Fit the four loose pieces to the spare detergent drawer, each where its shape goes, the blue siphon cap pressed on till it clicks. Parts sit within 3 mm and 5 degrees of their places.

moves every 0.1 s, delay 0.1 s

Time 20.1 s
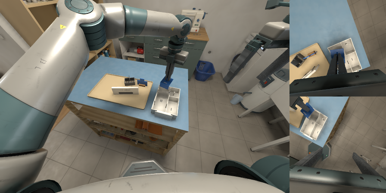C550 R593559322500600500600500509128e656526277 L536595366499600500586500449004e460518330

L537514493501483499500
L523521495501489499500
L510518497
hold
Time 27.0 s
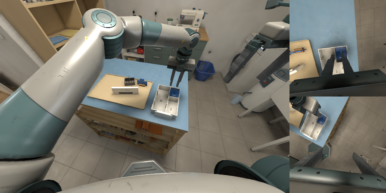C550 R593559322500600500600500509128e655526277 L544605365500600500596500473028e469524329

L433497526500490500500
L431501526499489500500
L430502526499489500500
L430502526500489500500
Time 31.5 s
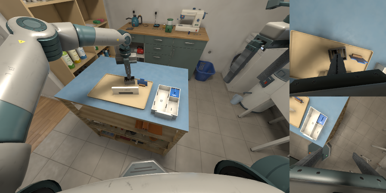C550 R593559321500600500600500509128e656526276 L470614395500600500599500513002e416528332

L510440485500502500500
L521449472500505500500e505466491
L533467457500508500500e505470491
L541482446499510500500
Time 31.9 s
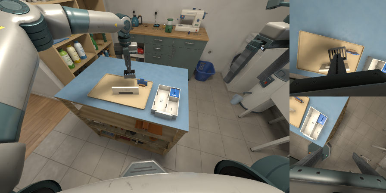C550 R593559321500600500600500509128e656526276 L474597391500600501599500510002e415518329

L546493440499512500500
L548497438499512500500
L549499437499513499500
L549500437499512499500
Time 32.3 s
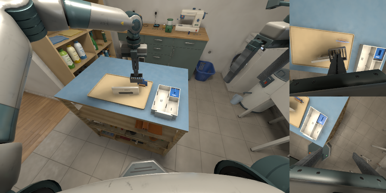C550 R593559322500600500600500509128e656526276 L487594374499600501600501498002e417510327

L549500436499512499500
L549500436500512500500
L549500437500513500500e534487499
L548501437500513500500e537488499
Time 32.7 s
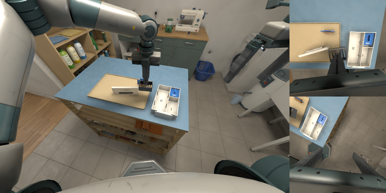C550 R593559322500600500600500509128e656526277 L503594355500600501599500485002e424506326

L547503438499512500500e539491499
L544506441499511499500e540496500
L534514455499509499500e533503502
L521521471
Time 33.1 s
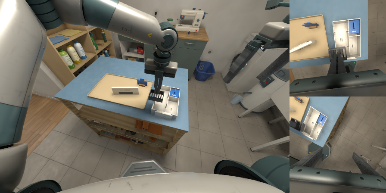C550 R593559322500600500600500509128e656526277 L517596337500600501596501473002e435503326

L510519485
L503512493
hold
hold
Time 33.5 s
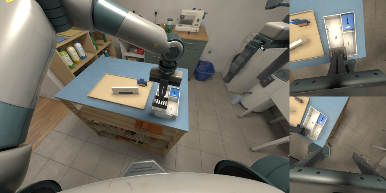C550 R593559322500600500600500509128e656526277 L521601332500600500595500470002e441505327

hold
hold
hold
hold
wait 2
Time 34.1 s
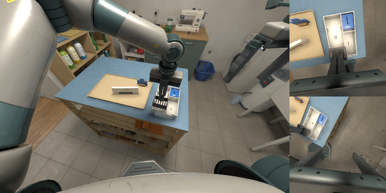C550 R593559322500600500600500509128e656526277 L521601332500600500595500470002e441505327

hold
L499504499
L499509499
L498513499
L499515499
L499515499
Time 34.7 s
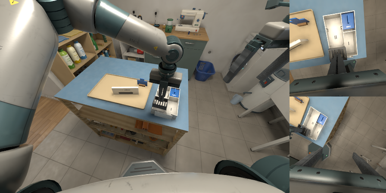C550 R593559322500600500600500509128e656526277 L521603332500600500595500470002e441506327

L499515499
L499515499
L499516499
L499518498
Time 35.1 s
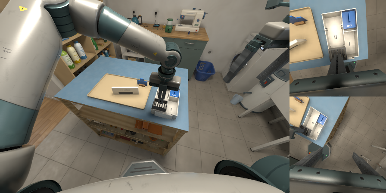C550 R593559322500600500600500509128e656526277 L521608332500600500595500470002e442509329

L499518498
L499519499
L499518499
L499515499
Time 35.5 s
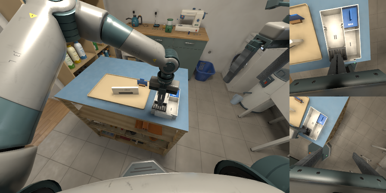C550 R593559322500600500600500509128e656526277 L521614332500600500595500470002e443512330

L499512499
L499508499
L499505499
L499503499
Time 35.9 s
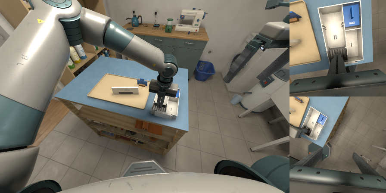C550 R593559322500600500600500509128e656526277 L521618332500600500595500470002e444515331

hold
L499501499
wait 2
L499501499500500500526
hold
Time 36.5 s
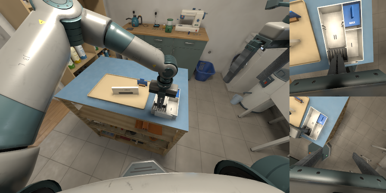C550 R593559322500600500600500509128e656526277 L521619332500600500595500470002e444515331

L499501499
hold
L499491499
L499478499
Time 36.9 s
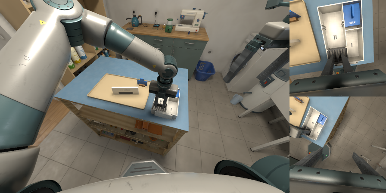C550 R593559322500600500600500509128e656526277 L521619332500600500595500470028e444515331

L496463501500502500500
L490451504500505500500
L482454509500511500500
L472468515500517500500
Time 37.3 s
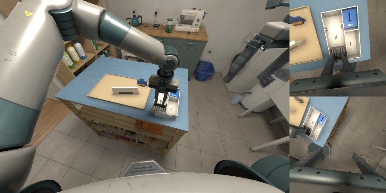C550 R593559322500600500600500509128e656526277 L520609333500600500594500467028e441511329

L464485520500523500500
L460496523500525500500
L458500524500526500500e461512501
L458502524500527500500e462512500
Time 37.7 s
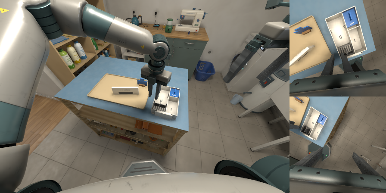C550 R593559322500600500600500509128e656526277 L510604339500600500585500447028e430509329

L458502524500527500500
L458502524500527500500
L458502524500527500500
L457502524500527500500
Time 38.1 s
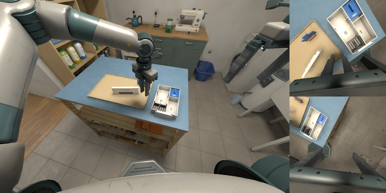C550 R593559322500600500600500509128e656526277 L497604347501600500566499425028e418513328

L458502524501527500500
L458502524501527500500
L458502524501527501500
L458502525500526501500
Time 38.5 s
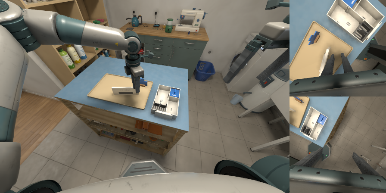C550 R593559322500600500600500509128e656526276 L485605354501600500542500409028e407518327

L458503524500526501500
L459503523500526500500
L463502520500523500500
L470501516500519500500
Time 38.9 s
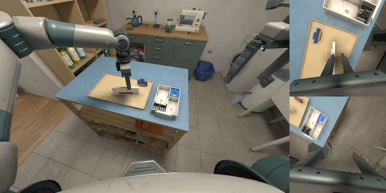C550 R593559322500600500600500509128e656526276 L473606362500600500516500401028e398522325

L479501511500513500500
hold
hold
hold
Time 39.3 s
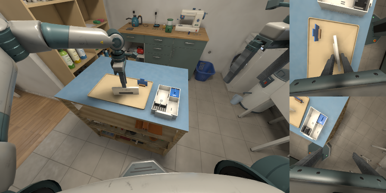C550 R593559322500600500600500509128e656526276 L467607366501600499502499400028e394525324

hold
hold
L499508499501500500500e503502502
L499516500501501500500
L499522499
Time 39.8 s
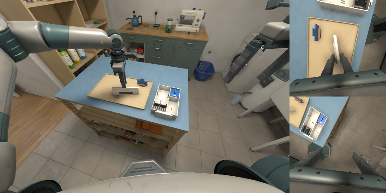C550 R593559322500600500600500509128e656526276 L466608366500600500501500400028e393525324

L499522499
L499516499
L499509499501500500500
hold
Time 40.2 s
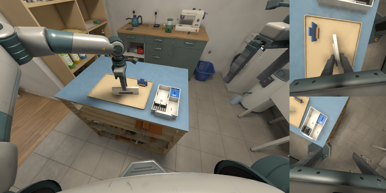C550 R593559322500600500600500509128e656526276 L466614366500600500500500400028e394528324

hold
hold
L499499499500500500471
hold
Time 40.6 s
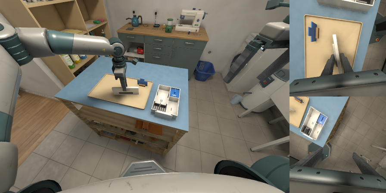C550 R593559322500600500600500509128e656526276 L466615366500600501500501400028e394528325

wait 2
L499497499
L499486499
L499471499
L500454499
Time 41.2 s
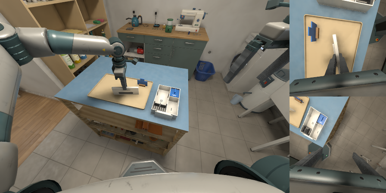C550 R593559322500600500600500509128e656526276 L466614366500600500500500400013e394528324

L501442497
L510441490500501500500e509467494
L521447480500503501500
L536464468500506501500
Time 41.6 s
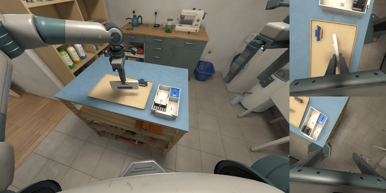C550 R593559322500600500600500509128e656526276 L467599366500600501500501400013e394520322

L547480459500508501500
L554492454499509500500
L556497452499509499500
L557499451499508499500
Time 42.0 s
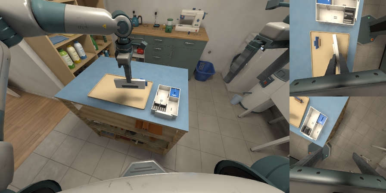C550 R593559322500600500600500509128e656526276 L479590356499600501493501400013e401513323

L557500451500508499500e546491510
L557500450500509500500e550490509
L557500450500509500500e553490507
L557500450499509500500e555492506
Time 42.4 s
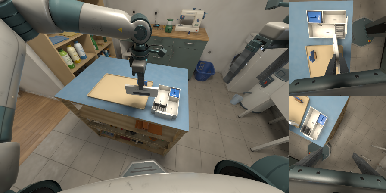C550 R593559322500600500600500509128e656526277 L497591341499600501484501401013e415510326

L557501451499509499500
L555503452499509499500
L552507455500508499500
L538514466
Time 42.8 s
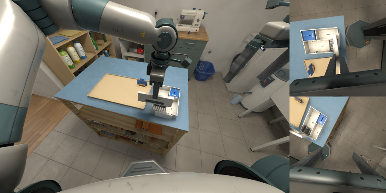C550 R593559322500600500600500509128e656526277 L514591327499600500475500403013e431507328

L524520478500504500500
L511518488
hold
L500504497500500499500
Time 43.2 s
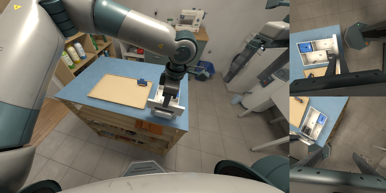C550 R593559322500600500600500509128e655526277 L524596318499600500470500405013e443509329

hold
hold
hold
hold
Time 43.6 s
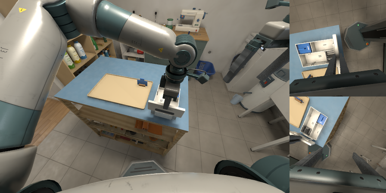C550 R593559322500600500600500509128e656526277 L525597318500600500470500405013e443509329

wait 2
L499499499
hold
L499500499
L499503499
L499508500
L499512500
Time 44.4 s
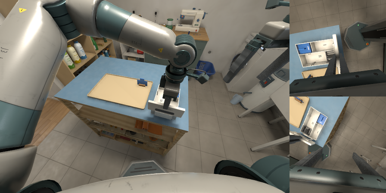C550 R593559322500600500600500509128e656526277 L525598318500600500470500405013e443510329

L499514499
L499514499
L499514498
L499515499
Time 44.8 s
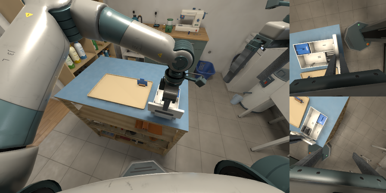C550 R593559322500600500600500509128e656526277 L525602318500600500470500405013e444512330

L499517499e505508503
L500518499
L500519499
L499519499
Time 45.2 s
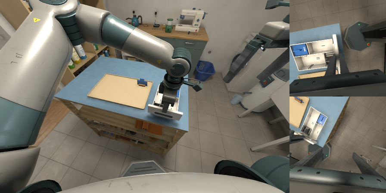C550 R593559322500600500600500509128e656526277 L525607318500600500470500405013e445515331

L499518499
L499515499
L499512499
L499509499
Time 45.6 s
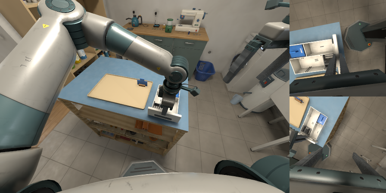C550 R593559322500600500600500509128e656526277 L525613318500600500470500405013e446518332

L499506499
hold
hold
hold
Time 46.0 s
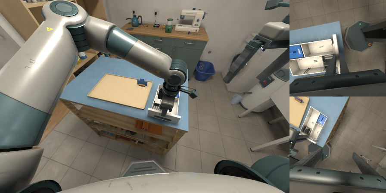C550 R593559322500600500600500509128e656526277 L525616318500600500470500405013e446520332

L499501499500500500516
hold
hold
hold
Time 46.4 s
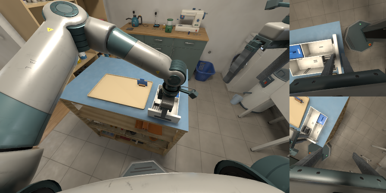C550 R593559322500600500600500509128e656526277 L525616318500600500470500405029e446520332

L499493499
L499482499
L496470505
L491462517
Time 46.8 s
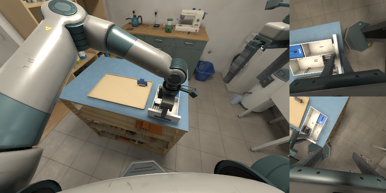C550 R593559322500600500600500509128e656526277 L525614318500600500470500405029e446519332

L484464532
L479476546500499500500
L474488556
L472498562e474511503
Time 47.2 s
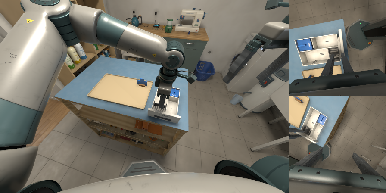C550 R593559322500600500600500509128e656526277 L521604328500600500470500405029e439515331

L470501564500499501500
L470503565
L470503564501499500500
L470503565501499500500
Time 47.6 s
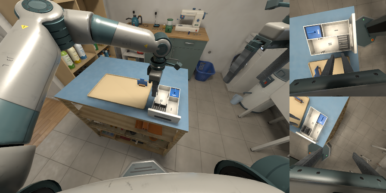C550 R593559322500600500600500509128e656526277 L512604347500600499471499404029e431519332

L469503565501499500500
L469503565
L470503565501499500500
L471503563
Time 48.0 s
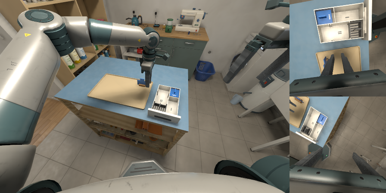C550 R593559322500600500600500509128e656526276 L504605368500600499472499404029e427524333

L474503558501499500500
L478502548
L484501534
L490500520
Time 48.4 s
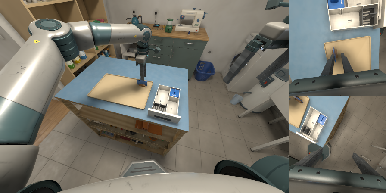C550 R593559321500600500600500509128e656526276 L496607385500600499473499404029e428529334

hold
hold
hold
L499499499
hold
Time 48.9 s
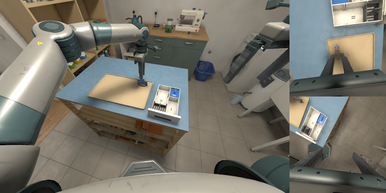C550 R593559321500600500600500509128e656526276 L494607389500600500473500404029e429530335

L499502499
L500509499e504502500
L500517499501499500500e504509502
L500523499e503512502
L499525499
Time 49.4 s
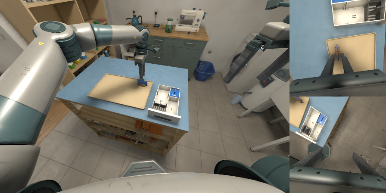C550 R593559321500600500600500509128e656526276 L494610389500600500473500404029e429531335

L499523499
L499517498
L500510498
hold
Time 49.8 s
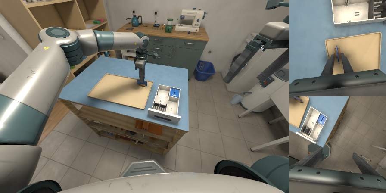C550 R593559321500600500600500509128e656526276 L495617389500600501474500404029e429535335

L499501499
hold
hold
hold
L499499499500500500471
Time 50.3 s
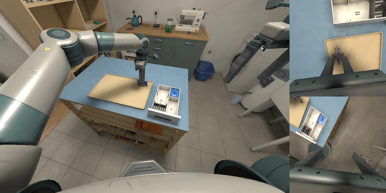C550 R593559321500600500600500509128e656526276 L495618389500600501474501404029e429535335

hold
hold
hold
L499497498
L499486498
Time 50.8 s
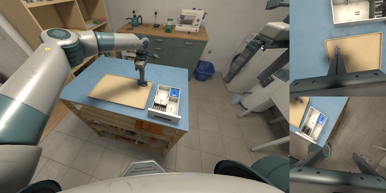C550 R593559321500600500600500509128e656526276 L495618389500600501474500404003e429535335

L499472498500500499500
L499453499
L501441497499500499500
L512440489
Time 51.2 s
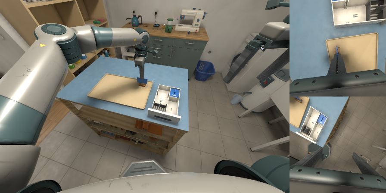C550 R593559321500600500600500509128e656526276 L495609389500600501474501404003e429532335

L525448479499501500500
L541465468
L552481460500502500500
L559493455500502500500e537489498
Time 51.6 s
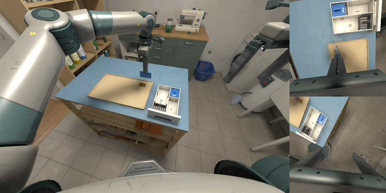C550 R593559321500600500600500509128e656526276 L502594383500600500473500404003e432523333

L561498453500502500500
L560502453500502500500
L557506454
L544514464
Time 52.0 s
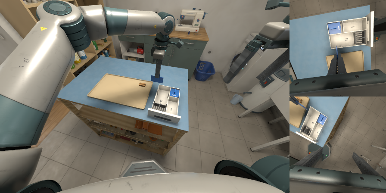C550 R593559322500600500600500509128e656526276 L521594370500600500471500404003e443520332

L529521476500501499500
L514520488
hold
hold
